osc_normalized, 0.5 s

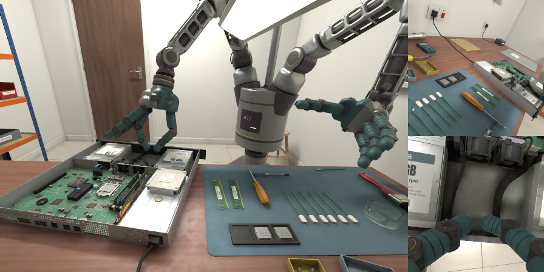R 886 -35 55, 34 12 -93, 67 -73 15, 12, tips 0 -20 231, 37 160 210, 0 20 235, -37 160 210. L 590 504 207, 97 -23 -7, -19 -91 38, 202, tips 0 120 232, 37 -117 234, 0 -117 234, -37 -117 234. Camera 1247 565 358, -69 -62 -36, -68 73 4

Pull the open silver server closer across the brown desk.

[0.069, 0.068, 0.091, 0.000, 0.000, 0.001, 0.77, 0.000, -0.011, 0.004, 0.000, 0.000, 0.000, 0.000, 0.000, 0.000, 0.000, 0.000, 0.000, 0.007, 0.004, -0.002, 0.000, 0.000, 0.001, -1.00, 0.000, 0.000, 0.000, 0.000, 0.000, 0.000, 0.000, 0.000, 0.000, 0.000, 0.000, 0.000]
